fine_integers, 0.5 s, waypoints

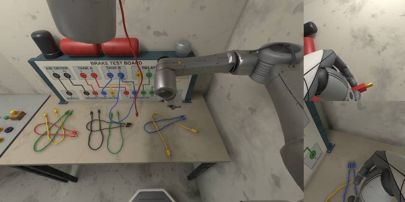R 553 -80 242, 44 35 -83, 0 -92 -39, 12, tips 17 31 122, 18 72 124, 7 47 80, -11 44 71. L 553 82 723, 86 -47 22, -50 -85 14, 1, tips 18 -39 123, 19 -62 124, 7 -49 67, -11 -47 60. Base. Head -1 47. Camera 136 -1 704, 68 -1 -73, -1 -100 0
55336,-7984,24186,-26749,1213,-6168,1192,1651,3108,12184,1813,7156,12375,656,4685,8008,-1064,4359,7131,55274,8192,72281,16784,-3038,20181,52,1772,-3902,12270,1916,-6234,12389,705,-4916,6695,-1141,-4740,5955,0,0,0,-111,8212

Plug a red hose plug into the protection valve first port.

55332,-7981,24188,-26749,1213,-6168,1161,1625,3049,12182,1809,7131,12355,624,4706,7984,-1066,4310,7096,55266,8180,72293,16782,-3033,20179,0,1772,-5603,11473,2215,-4732,11589,707,-4914,6704,-1142,-4736,5963,8,-1,-1,-111,8212
